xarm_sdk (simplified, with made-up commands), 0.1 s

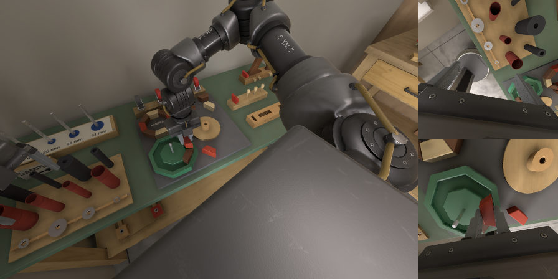R 443 -209 949, 0 0 -100, -19 -98 0, 24. L 440 180 1110, 0 0 -100, 61 -80 0, 110. Camera 106 -46 1463, 45 -37 -82, -64 -77 0
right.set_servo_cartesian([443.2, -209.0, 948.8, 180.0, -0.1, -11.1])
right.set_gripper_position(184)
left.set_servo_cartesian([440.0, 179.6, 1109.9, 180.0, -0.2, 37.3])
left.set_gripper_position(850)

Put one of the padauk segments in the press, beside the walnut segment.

right.set_servo_cartesian([443.4, -209.1, 933.7, 180.0, -0.1, -11.1])
right.set_gripper_position(0)
left.set_servo_cartesian([440.0, 179.4, 1110.0, 180.0, -0.2, 37.3])
